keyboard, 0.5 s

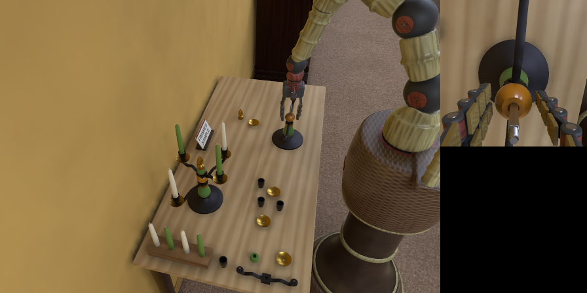R 279 1022 1237, 0 100 0, 99 0 -12, 57. Base. Camera 1177, -4 70 71, 100 5 0

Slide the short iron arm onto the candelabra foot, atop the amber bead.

> a2 r58 s4 q1
